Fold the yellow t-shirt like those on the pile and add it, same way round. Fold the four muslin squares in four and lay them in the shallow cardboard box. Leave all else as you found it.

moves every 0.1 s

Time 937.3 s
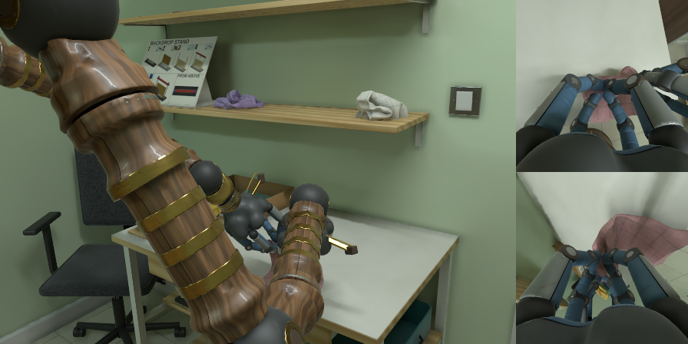C515 R523623507503571570404522481006t500487675i510502673m501512674r490496674e495580356 L506623520558575531580441493004t500512675i511503673m498488674r488500675e385526549

R492505488504499498500 L492506490505499498500
R494504491503499498500 L494505492503499498500r525500482
R495503494502499499500e503496491 L495503494502500499500
R497501496e506496496 L497501498502500500500
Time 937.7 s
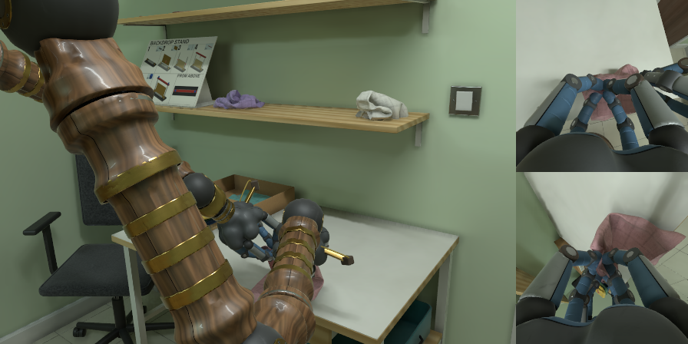C515 R521626503504567574405525482006t500487674i510502673m501512674r490497674e493580350 L503625516560572535579439491004t500512675i511503673m498488674r488500675e384531547

R499500498500500500500e504498500
L498500500
L498500500
hold
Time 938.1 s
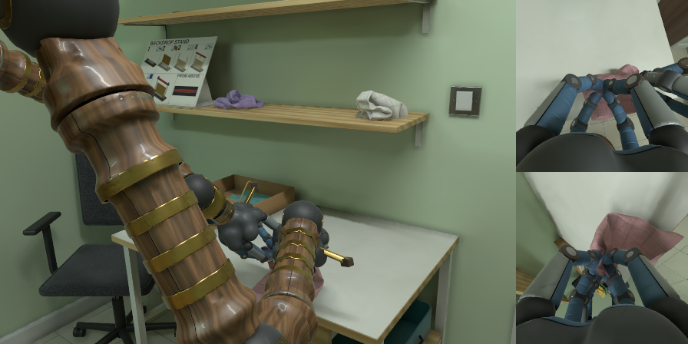C515 R521626503504567574405525482006t500487674i510502673m501512674r490497674e493579349 L503626516560572536579439490004t500512675i511503673m498488674r488500675e385531546

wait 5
Ri478498485
Rt500510494i484498490m499482489r516503490
Rt500499500i499498499m499497498r501503499
R500499499t500491504i512498505m499510504r488503505
Rt500491504i514498506m499511504r487504505
R500499499t500487504i518499506m500515504r483503505
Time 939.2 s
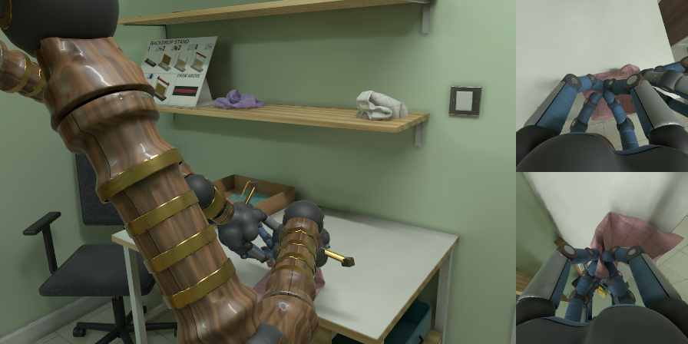C515 R521626503504567574405525482020t500479678i518500677m500519677r481499677e494579349 L503626516560572536579439490004t500512674i511503673m498488674r488500675e385531546

R500499499t500496501i507500502m500506502r494501502
R500500499t500494500i507500500m500507500r493500500
R500500499t500499499i501500499m500501499r499500499
R500499499t500494500i506500500m500506500r494500500
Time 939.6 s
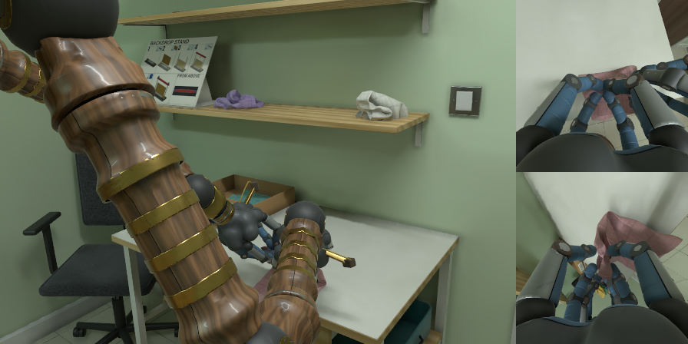C515 R522626502504567574405525482036t500472679i528500679m500528679r472500679e494579349 L503626516560572536579439490004t500512674i511503673m498488674r488500675e385531546

R500499500t500498500i502500500m500502500r498500500
R500500500t500493500i507500500m500507500r493500500
R500500499
R500499499
